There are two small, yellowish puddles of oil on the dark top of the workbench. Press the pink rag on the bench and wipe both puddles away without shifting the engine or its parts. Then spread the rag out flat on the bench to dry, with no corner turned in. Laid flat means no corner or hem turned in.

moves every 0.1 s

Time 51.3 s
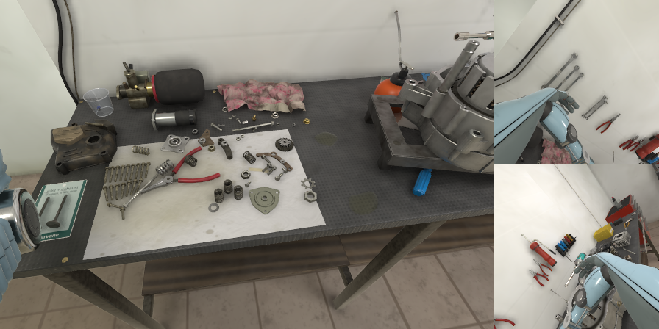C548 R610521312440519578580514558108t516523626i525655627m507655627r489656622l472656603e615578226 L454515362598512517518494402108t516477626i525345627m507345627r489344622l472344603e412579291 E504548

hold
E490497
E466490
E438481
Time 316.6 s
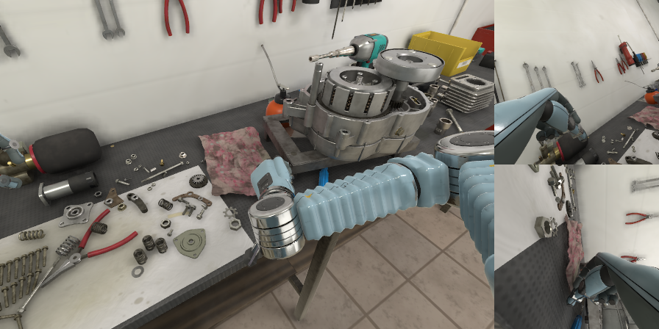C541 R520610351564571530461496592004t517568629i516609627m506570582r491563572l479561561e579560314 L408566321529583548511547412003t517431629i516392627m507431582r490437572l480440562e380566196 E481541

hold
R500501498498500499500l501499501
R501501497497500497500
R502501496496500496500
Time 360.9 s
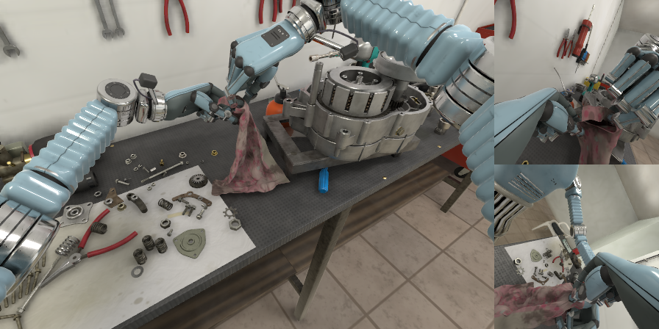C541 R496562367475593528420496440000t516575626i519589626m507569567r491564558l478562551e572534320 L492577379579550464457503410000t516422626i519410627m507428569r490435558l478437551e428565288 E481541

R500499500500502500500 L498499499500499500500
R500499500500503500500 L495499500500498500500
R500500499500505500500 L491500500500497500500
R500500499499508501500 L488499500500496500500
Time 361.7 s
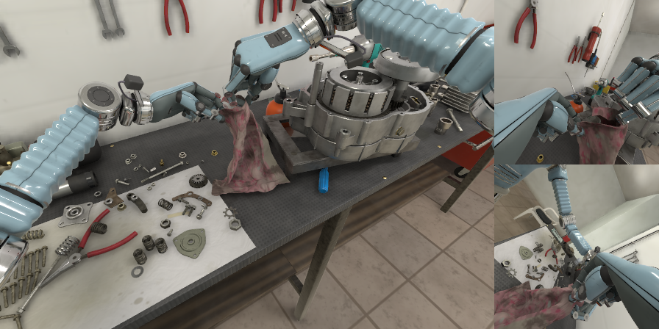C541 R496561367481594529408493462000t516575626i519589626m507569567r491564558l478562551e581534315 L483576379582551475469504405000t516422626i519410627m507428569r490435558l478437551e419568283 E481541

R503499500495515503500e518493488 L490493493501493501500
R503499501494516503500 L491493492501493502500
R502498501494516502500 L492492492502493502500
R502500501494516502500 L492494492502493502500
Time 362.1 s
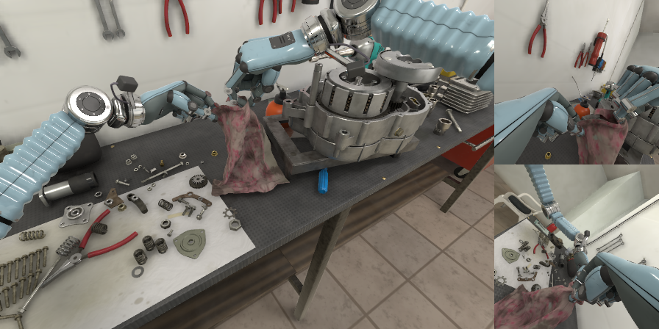C541 R497562368484596524402487487000t516575626i519590626m507569567r491564558l478562551e588531310 L479574376583554486480506402000t516422626i519410627m507428569r490435558l478437551e410570277 E481541

R503499501495516503500 L492492493502493502500
R504498500495516503500 L492492492502493501500
R503498500494516503500 L493493492501493501500e483493490
R502499501494516503500 L493493492501493502500
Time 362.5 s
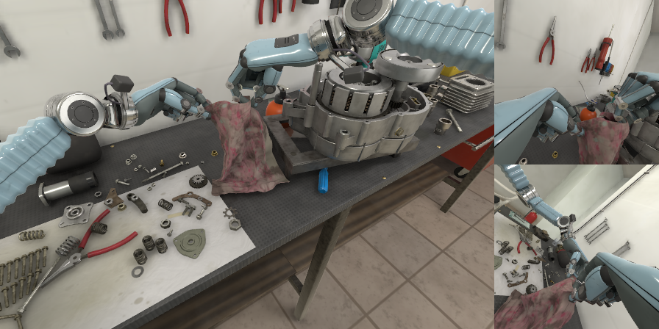C541 R499561368485597519402483513000t516575626i519589626m507569567r491564558l478562551e594528305 L476570373582557497491508401000t516422626i519410627m507428569r490435558l478437551e403567272 E481541

R503499502495516503500 L495492492502493502500
R504499501496516504500 L498491491502494502500
R505499500497516505500 L500491490501494503500
R505498500497516506500 L500491491501493503500e494497496
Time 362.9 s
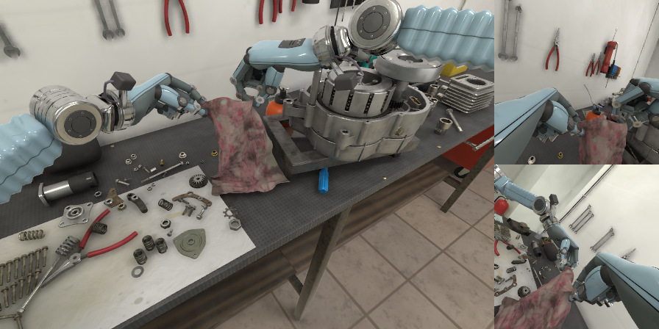C541 R501561368484597517410478538000t516575626i519589626m507569567r491564558l478562551e598524300 L475567370580560507501510400000t516422626i519410626m507428569r490435558l478437551e398565269 E481541

R504498500497515506500 L501491491502493503500e496499497
R504499500497515506500 L502491491502493503500e499502497
R504499499496516506500 L502491491502493502500
R504499499496516506500 L501491491502493502500
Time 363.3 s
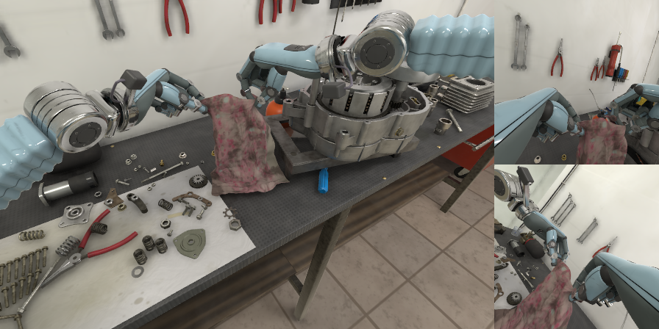C541 R502561368479596517424473559000t516575626i519589626m507569567r491564558l478562551e601520295 L475563366576563517511514402000t516422626i519410626m507428569r490435558l478437551e397566268 E481541

R504499499497516506500 L501491491501493503500
R504499500497516506500 L502491491501494503500
R504499501497515506500 L502491492502494503500
R504498501498513506500 L501493493501495502500
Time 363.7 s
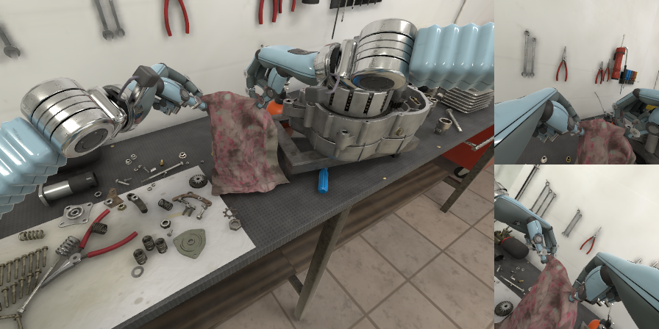C541 R504560368474595518443470576000t516575626i519589626m507569567r491564558l478562551e602520293 L475559363571565526521516404000t516422626i519410626m507428569r490435558l478437551e399568268 E481541

R503499500498510504500 L501494494501496501500
R502499500499506502500 L501496496501497501500
R501499500500503501500
hold
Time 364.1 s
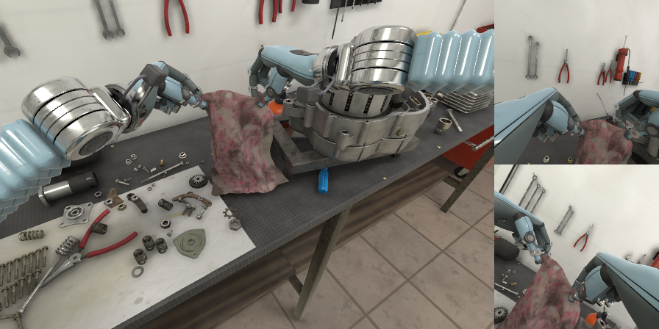C541 R504560368472594519450469581000t516575626i519589626m507569567r491564558l478562551e603522293 L476558362569566529524517404000t516422626i519410626m507428569r490435558l478437551e400568269 E481541

R500500500 L499499500
hold
hold
hold
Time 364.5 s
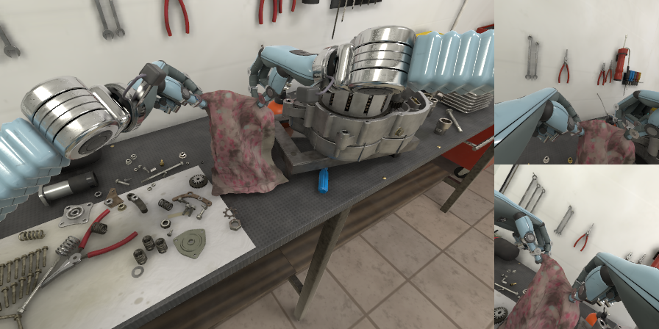C541 R504560368472594519450469581000t516575626i519589626m507569567r491564558l478562551e603522293 L476558362569566529524517404000t516422626i519410626m507428569r490435558l478437551e400568269 E481541

hold
hold
hold
hold
hold
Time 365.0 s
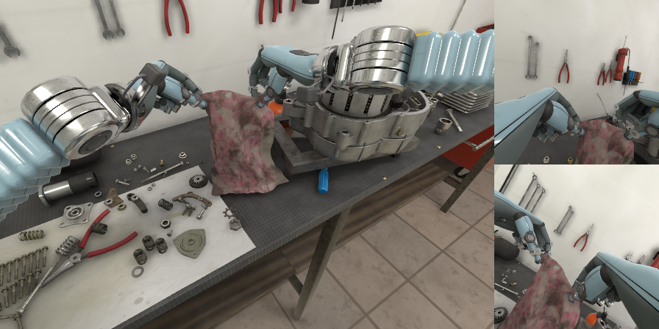C541 R504560368472594519450469581000t516575626i519589626m507569567r491564558l478562551e603522293 L476558362569566529524517404000t516422626i519410626m507428569r490435558l478437551e400568269 E481541

hold
hold
R500500499499500500500 L499499499500502501500
R500501497499499501500 L499498499501505502500
R500501496499499502500 L499498500501508502500
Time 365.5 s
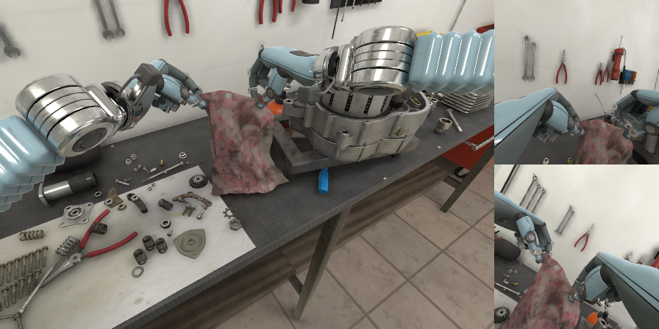C541 R504560368471594518450469581000t516575626i519589626m507569567r491564558l478562551e603521293 L476558362569567526518518403000t516422626i519410626m507428569r490435558l478437551e399567268 E481541

R500501494498499502500 L499497500501510503500
R499502493497498502500 L499496500501513504500
R499503492497498503500 L499496500501515505500
R499503492497498504500 L499495500502516505500e488474497
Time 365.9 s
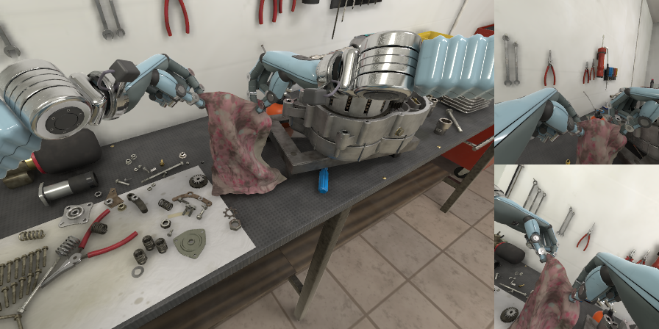C541 R504561365467593513449470581000t516575626i519589626m507569567r491564558l478562551e604521292 L476557362569572513497520402000t516422626i519410627m507427569r490435558l478437551e394560267 E481541

R499502492497498503500 L499494500502516504500
R499503492496498503500 L499494500502515504500
R499502492497498503500 L499494501502515505500m500503499
R500503492497498503500 L499495501502516505500
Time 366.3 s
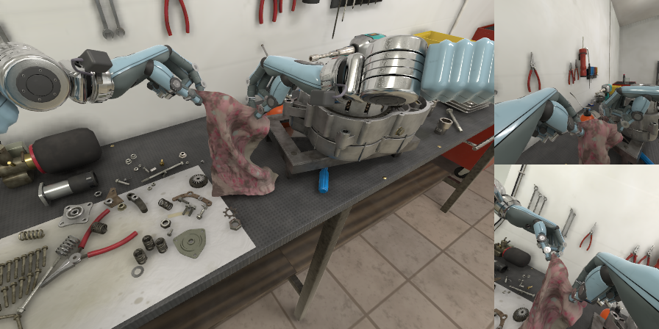C541 R503562361462592508448472581000t516575626i519589626m507569567r491564558l478562551e605521290 L475555361565576499473522406000t516422626i519410627m507428568r490435558l478437551e392551268 E481541

R500503492497498503500 L499495500502516505500
R500503492497498503500 L499494500502516505500
R500503492497498503500 L500493500502516504500
R500504493497499503500 L500494500502514504500
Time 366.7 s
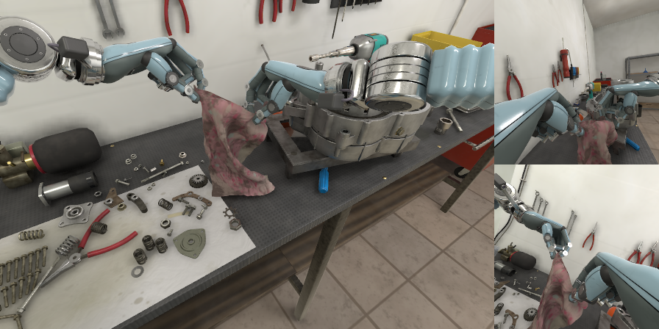C541 R502563357457590502447473580000t516575626i519590626m507569567r491564558l478562551e606520288 L475554361557581486450522416000t516422626i519410627m507428568r490435558l478437551e397551273 E481541

R500504494497499502500 L499495500502512504500
R501502496498499501500 L499495500501509502500
R501502497499499501500 L498496500500506501500
R501502498 L498497499
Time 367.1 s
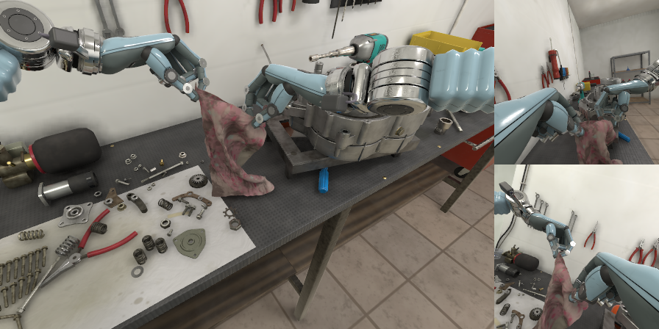C541 R502564355455589500446474580000t516575626i519590626m507569567r491564558l478562551e606520287 L475553360553583481440520423000t516422626i519410627m507428568r490435558l478437551e401550277 E481541

hold
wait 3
Rt502516494i504482493
Rt501508499i502493498m500500502r500500502l501500502
Rt500493503i499515501m500499509r500499506l502499507
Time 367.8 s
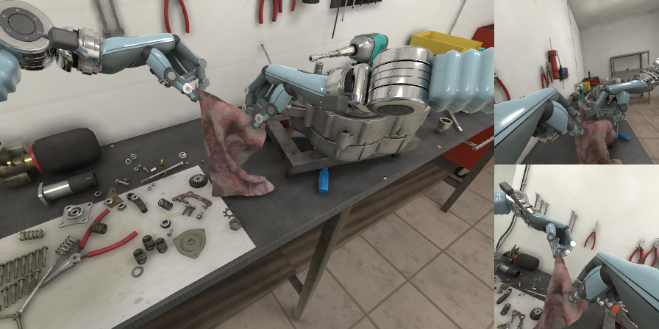C541 R502564355455589499446474580000t516575627i519591627m507570568r491564559l478562552e606520287 L476553360553583481440520423000t516422626i519410627m507428568r490435558l478437551e401550277 E481541

Rt500485501i498523501m500499512r500499511l501499507
Rt500484500i497529500m500499511r500499507
Rt499485500i498519500m500500506l500500502 L500499500
Rt500496500i499508499m500500503r500500503l501500502
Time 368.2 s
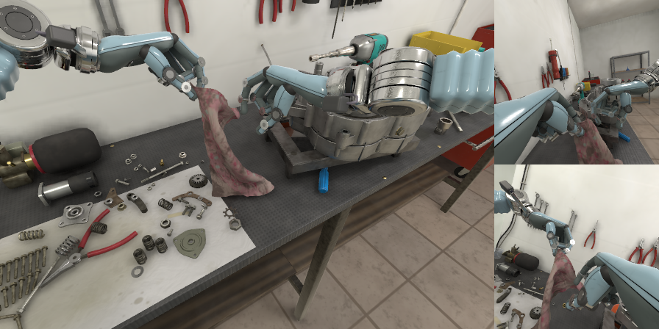C541 R502564355455590499446474580019t516558628i516619628m507569580r491563567l479561559e606520287 L475552360553583481440521423000t516422626i519410627m507428568r490435558l478437551e401550277 E481541

Rt499496501i500501500m500500502l501500502
Rt500503499l501500502
Rt500503498r499500503l501500502
hold
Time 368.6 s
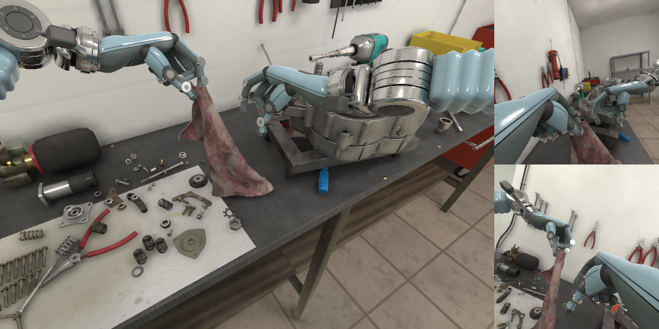C541 R502564355455590499446474580021t516557628i516619628m507570582r491563571l479561561e606520287 L475552360553583481440521423000t516422626i519410627m507428568r490435558l478437551e401550277 E481541

Rt500502499l501500502
hold
hold
hold
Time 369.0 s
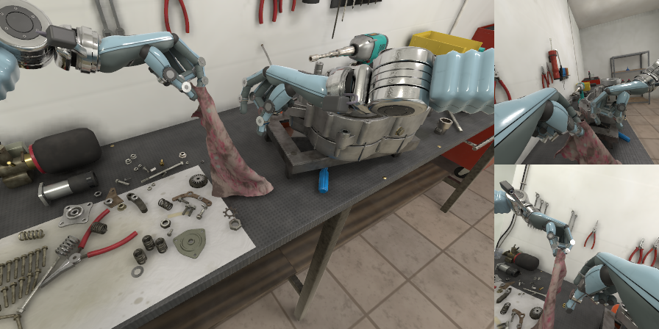C541 R502564355455590499446474580021t517558628i516619628m507570582r490563572l479561563e606520287 L475552360553583481440521423000t516422626i519410627m507428568r490435558l478437551e401550277 E481541

hold
hold
hold
hold
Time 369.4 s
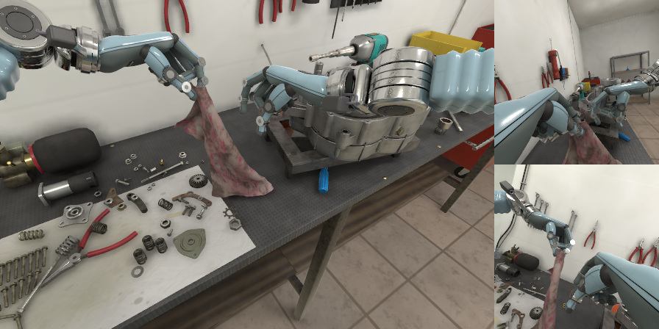C541 R502564355455590499446474580021t517558628i516619628m507570582r490563572l479561563e606520287 L475552360553583481440521423000t516422626i519410627m507428568r490435558l478437551e401550277 E481541

hold
hold
hold
hold
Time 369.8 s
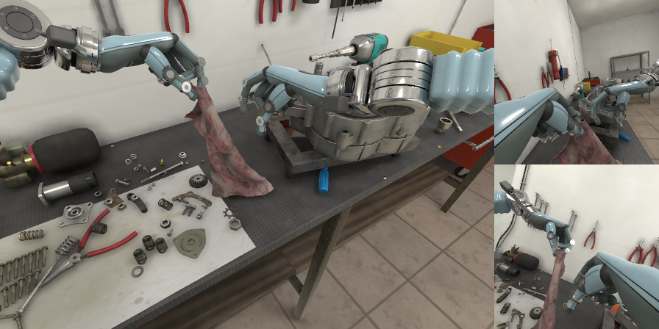C541 R502564355455590499446474580021t517558628i516619628m507570582r490563572l479561563e606520287 L475552360553583481440521423000t516422626i519410627m507428568r490435558l478437551e401550277 E481541

hold
hold
R502498499500499500500
R505497499500498500500
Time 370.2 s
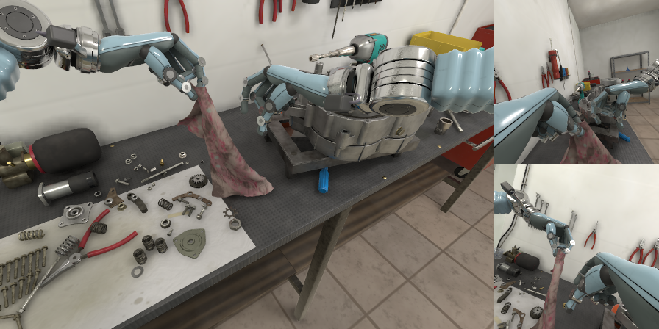C541 R503564355455589499445474580021t517558628i516619628m507570582r490563572l479561563e606520287 L475552360553583481440521423000t516422626i519410627m507428568r490435558l478437551e401550277 E481541

R509495498500497500500
R512494497499496499500
R514492497500496500500
R514492498500496500500
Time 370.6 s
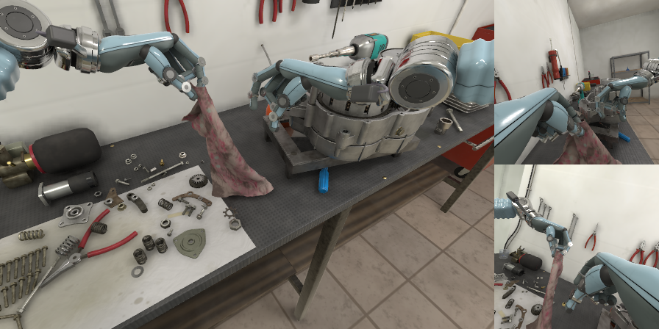C541 R508561354456590496441474577021t517558628i516619628m507570582r490563572l479561563e608517282 L475552360553583481440521423000t516422626i519410627m507428568r490435558l478437551e401550277 E481541

R514492498500496500500
R513492497500495500500
R511493497500495500500
R507495498
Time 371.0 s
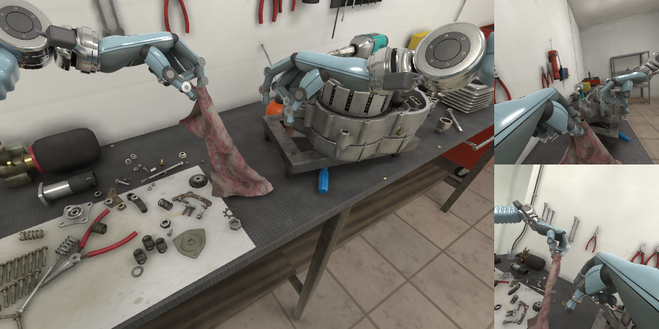C541 R514558353456590493436474573021t517558628i516619628m507570582r490563572l479561563e610515277 L475552360553583481440521423000t516422626i519410627m507428568r490435558l478437551e401550277 E481541

R504497498500498500500
hold
hold
R500500500
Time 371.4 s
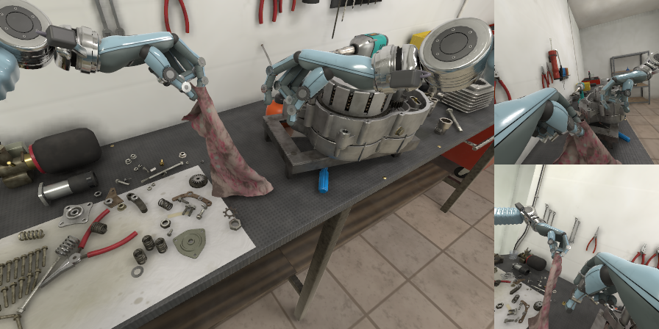C541 R514557353456590493435474572021t517558628i516619628m507570582r490563572l479561563e610515277 L475552360553583481440521423000t516422626i519410627m507428568r490435558l478437551e401550277 E481541

hold
hold
hold
hold
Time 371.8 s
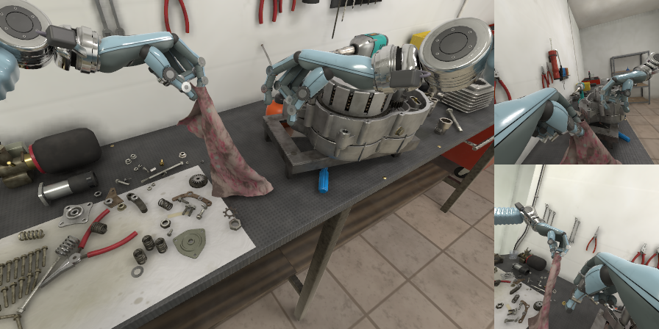C541 R514557353456590493435474572021t517558628i516619628m507570582r490563572l479561563e610515277 L475552360553583481440521423000t516422626i519410627m507428568r490435558l478437551e401550277 E481541

hold
hold
hold
hold
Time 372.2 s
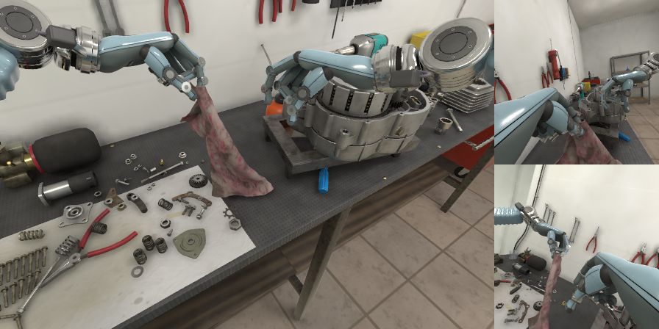C541 R514557353456590493435474572021t517558628i516619628m507570582r490563572l479561563e610515277 L475552360553583481440521423000t516422626i519410627m507428568r490435558l478437551e401550277 E481541

hold
hold
R501497500 L503496499502501501500
R503493502500498500500 L506491497504503503500
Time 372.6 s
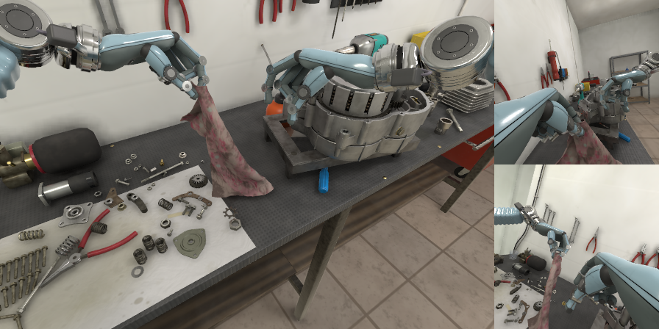C541 R515557353456590493435474572021t517558628i516619628m507570582r490563572l479561563e610515276 L475552360552583481439521424000t516422626i519410627m507428568r490435558l478437551e401550277 E481541

R506488504499496501500 L511485495505505505500
R507485505499495501500 L516480494507506506500
R508481506499494502500 L519475493509507507500e507480508
R509479506498493502500 L520472492511509507500e509477509
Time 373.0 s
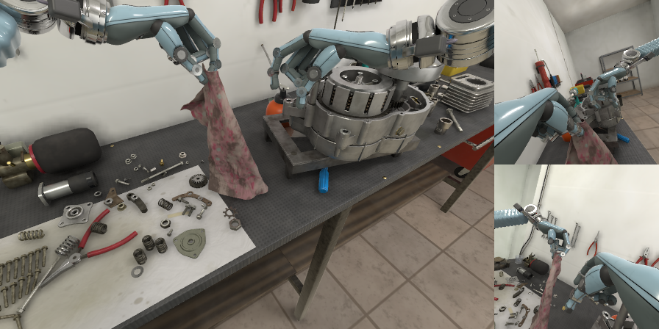C541 R518549355455588487430474566021t517558628i516619628m507570582r490563572l479561563e610515278 L482542358541590488429524434000t515422626i519410627m507428568r490435558l478437551e404543280 E481541

R508480506498494501500 L517473492511510507500e510481508
R506483506498495501500 L513477493511510507500
R502487505498495501500 L506481495512510505500
R500489505498496501500 L501484495512510504500
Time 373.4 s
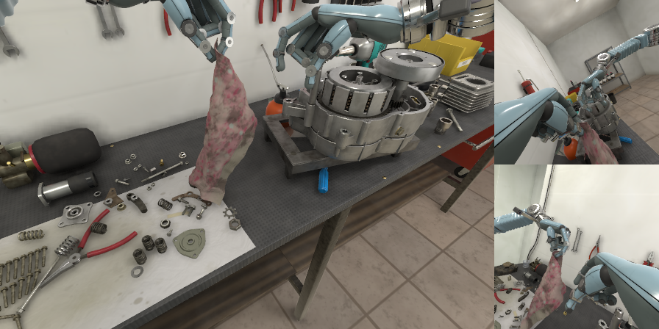C541 R520542358455587481425475561020t517558628i516619628m507570582r490563572l479561563e608516281 L487533356532595499418527450000t515422626i519411627m507428568r490435558l478437551e408536283 E481541

R499490505498497500500 L498487495512510503500
R498491504498498500500e495498508 L497488496512510503500
R498492504498498500500e494497509 L497489496512510504500
R498492504498497500500 L496488495512511503500
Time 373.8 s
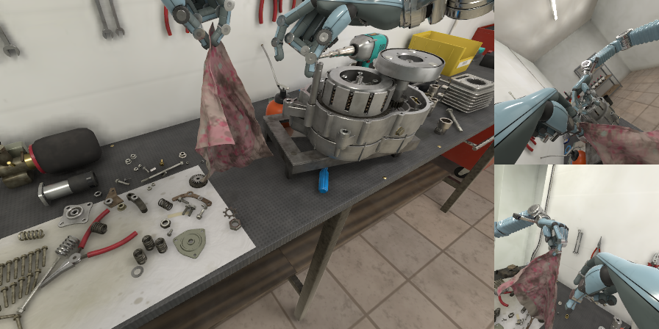C541 R520538360456586476422477559020t517558628i516619628m507570582r490563572l479561563e606515285 L485527355528595513410530469000t515422626i519411627m507428568r490435558l478437551e410535285 E481541

R498493505498497500500 L496489495512511503500
R498492505498497500500 L496489496512510504500
R498492504498497500500 L496489496512510504500
R498492504499497500500 L496489496512510503500
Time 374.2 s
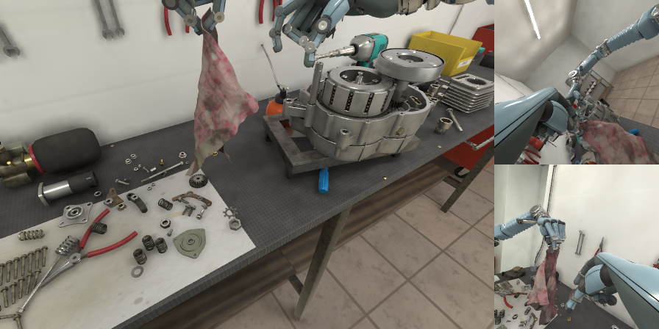C541 R519535361457586471420478556020t517558628i516619628m507570582r490563572l479561563e603516290 L483523354526593525405529488000t515422626i519411627m507428568r490435558l478437551e412532286 E481541

R498493504499498501500 L497491496511510503500
R498494503499498501500 L497492496509508503500
R499495502499498500500 L498493497506506502500
L499495498504504501500
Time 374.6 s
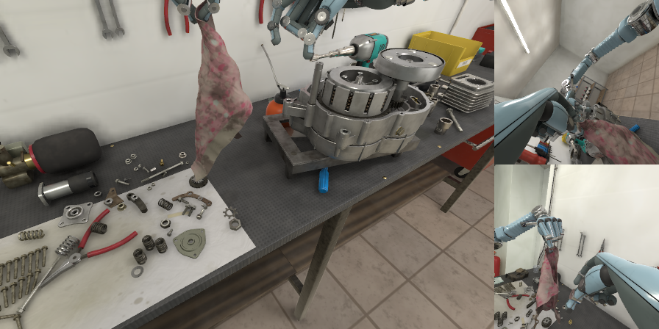C541 R518533363458585468418479553020t517558628i516619628m507570582r490563572l479561563e601516293 L482519353526590535404526504000t515422626i519411627m507428568r490435558l478437551e414530287 E481541

R500499500 L499498499
R499499500
hold
hold
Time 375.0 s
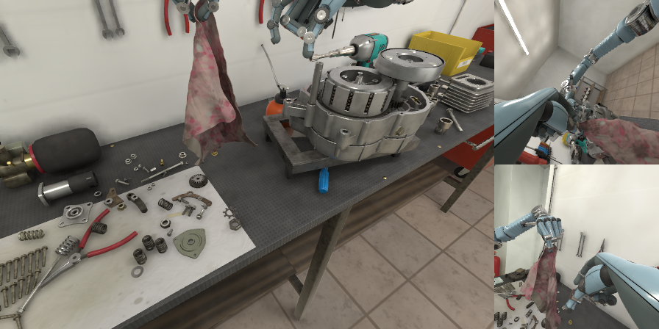C541 R518532363458585468418479553020t517558628i516619628m507570582r490563572l479561563e600516294 L482519353526590536404526505000t515422626i519411627m507428568r490435558l478437551e414530287 E481541

L500500500501500501500
hold
L500499499500500500500
hold
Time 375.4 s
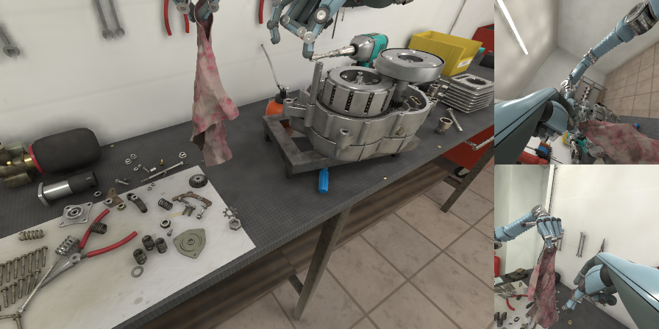C541 R518532363458585468418479553020t517558628i516619628m507570582r490563572l479561563e600516294 L482519353526590536403526505000t515422626i519411627m507428568r490435558l478437551e414530287 E481541

hold
hold
hold
hold
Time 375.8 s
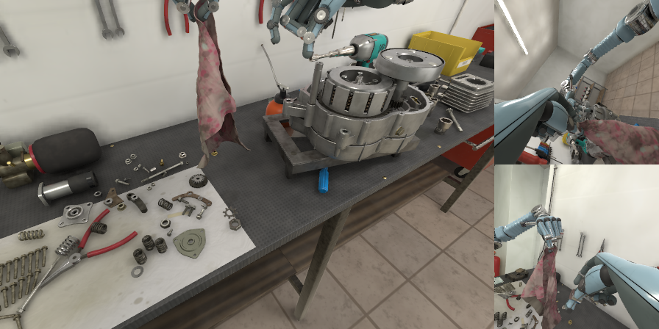C541 R518532363458585468418479553020t517558628i516619628m507570582r490563572l479561563e600516294 L482519353526590536403526505000t515422626i519411627m507428568r490435558l478437551e414530287 E481541

hold
hold
hold
hold
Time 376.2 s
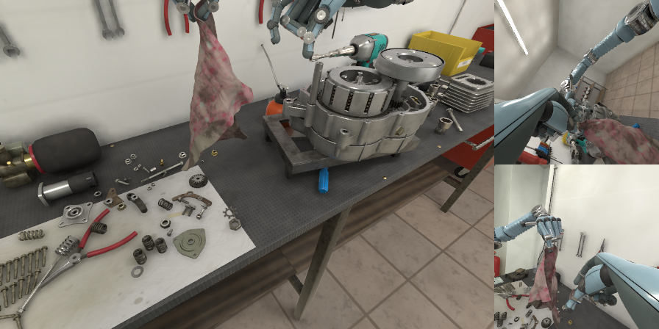C541 R518532363458585468418479553020t517558628i516619628m507570582r490563572l479561563e600516294 L482519353526590536403526505000t515422626i519411627m507428568r490435558l478437551e414530287 E481541

hold
hold
hold
hold
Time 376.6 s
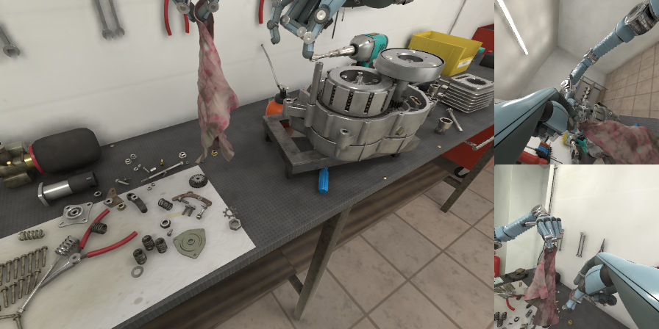C541 R518532363458585468418479553020t517558628i516619628m507570582r490563572l479561563e600516294 L482519353526590536403526505000t515422626i519411627m507428568r490435558l478437551e414530287 E481541

hold
hold
hold
hold
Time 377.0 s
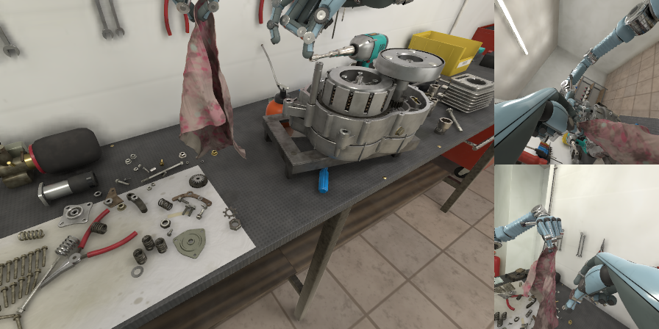C541 R518532363458585468418479553020t517558628i516619628m507570582r490563572l479561563e600516294 L482519353526590536403526505000t515422626i519411627m507428568r490435558l478437551e414530287 E481541

hold
hold
hold
hold
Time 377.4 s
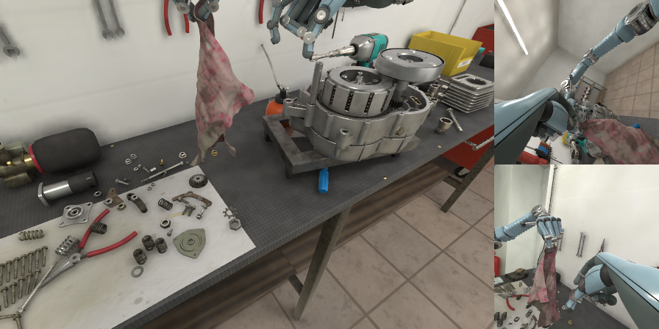C541 R518532363458585468418479553020t517558628i516619628m507570582r490563572l479561563e600516294 L482519353526590536403526505000t515422626i519411627m507428568r490435558l478437551e414530287 E481541

hold
hold
hold
hold
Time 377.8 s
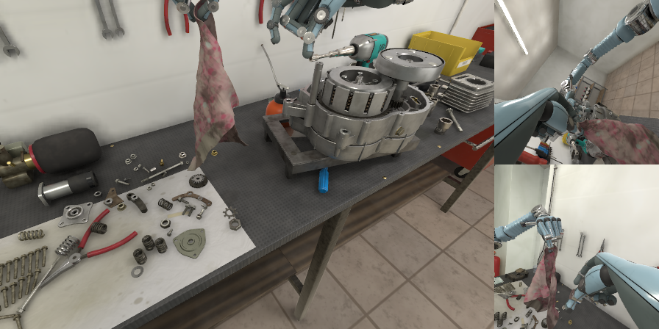C541 R518532363458585468418479553020t517558628i516619628m507570582r490563572l479561563e600516294 L482519353526590536403526505000t515422626i519411627m507428568r490435558l478437551e414530287 E481541

hold
hold
hold
hold
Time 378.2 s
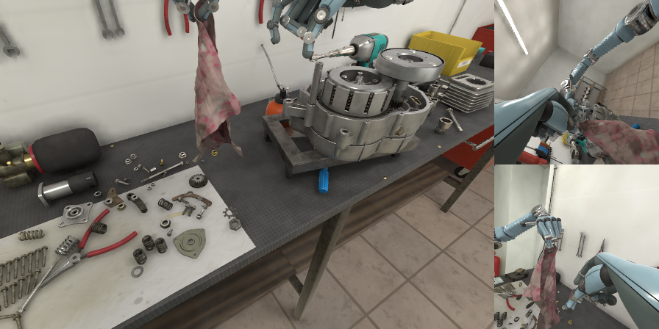C541 R518532363458585468418479553020t517558628i516619628m507570582r490563572l479561563e600516294 L482519353526590536403526505000t515422626i519411627m507428568r490435558l478437551e414530287 E481541

hold
hold
hold
hold
